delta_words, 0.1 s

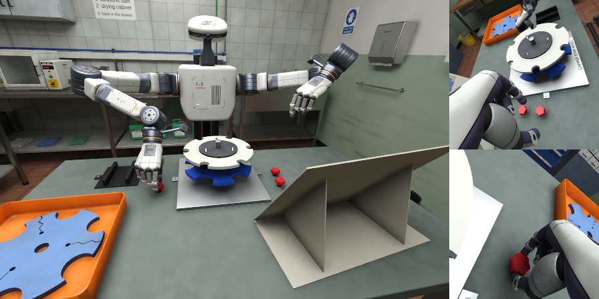R -212 403 553, 0 100 0, 6 0 -100, 17, tips 15 25 124, 15 70 125, 6 44 72, -10 40 65, -22 39 58. L 278 195 724, -9 99 15, 86 0 50, 26, tips 15 -18 124, 15 -75 126, 7 -43 74, -10 -40 66, -21 -40 59. Base. Camera 420, 1 44 90, 100 -3 0

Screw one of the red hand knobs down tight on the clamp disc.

R up 1 close 15t501517495i502484496m500500497r500500497l501500498 L close 1t500500500i500500500m500500500r500500500l499500499
